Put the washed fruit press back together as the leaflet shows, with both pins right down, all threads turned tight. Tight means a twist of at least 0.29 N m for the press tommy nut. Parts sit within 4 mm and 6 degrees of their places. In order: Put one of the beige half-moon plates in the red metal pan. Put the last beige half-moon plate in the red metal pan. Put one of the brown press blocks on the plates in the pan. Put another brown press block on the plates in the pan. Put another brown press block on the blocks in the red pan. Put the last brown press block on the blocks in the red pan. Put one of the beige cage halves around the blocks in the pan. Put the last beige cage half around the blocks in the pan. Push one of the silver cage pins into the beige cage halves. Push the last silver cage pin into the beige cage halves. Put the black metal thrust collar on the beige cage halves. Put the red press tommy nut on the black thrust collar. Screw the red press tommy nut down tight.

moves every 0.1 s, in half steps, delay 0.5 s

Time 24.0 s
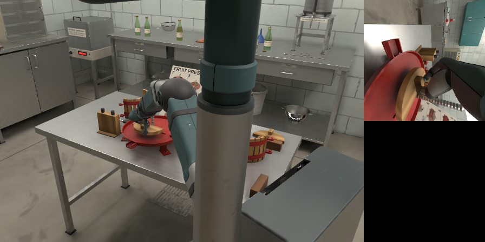C526 R463647548531573562411498546005t516533624i516560625m507545562e501567431

hold
R502510501
R505524504
R506530507501500498500t501515495
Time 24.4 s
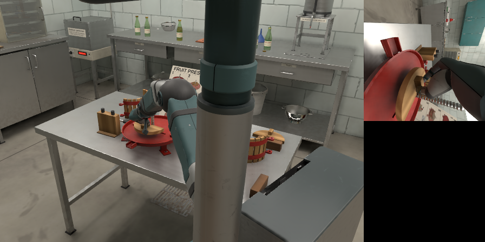C526 R463647549531573561411498546005t516533624i516560625m507545562e501568431

R508528508
R509518510502502501500
R508506512
R505502509
R502502505
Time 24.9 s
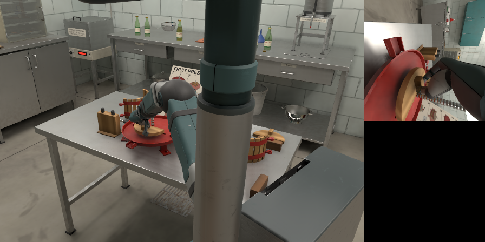C526 R463649549531573562411498546005t516533624i516560625m507545562e501569432

R501502503
hold
hold
Rt501511497i502488496
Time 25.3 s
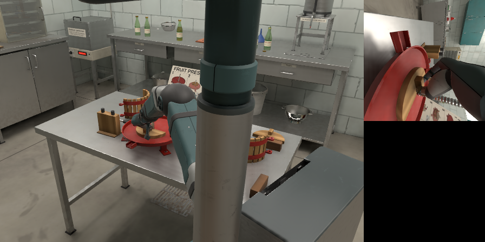C526 R465653551532572562412498547005t515533624i516560625m507545562e501572434

Rt500504499i501496499
Rt500499500i500501500
Rt500497500i500503500
Rt500495500i499505500
Rt500482500i499517500m500499505
Ri500517500m500499504
Rt500488500i500512500m500499508
Rm500499507
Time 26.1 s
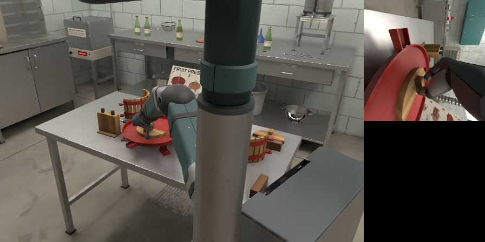C526 R465653552532572562412498547006t515532624i516561626m507545562e501573434

Rm500500506
Rm500500504
hold
hold
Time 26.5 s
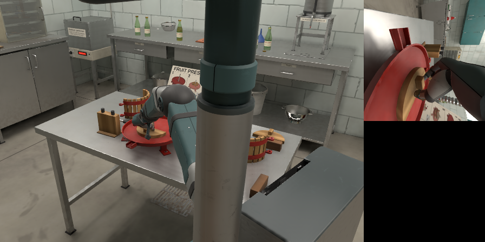C526 R465654552532572562412498547026t515519624i515575626m507544566e501573435

R500490500
R500480500
R500474500
R499468497
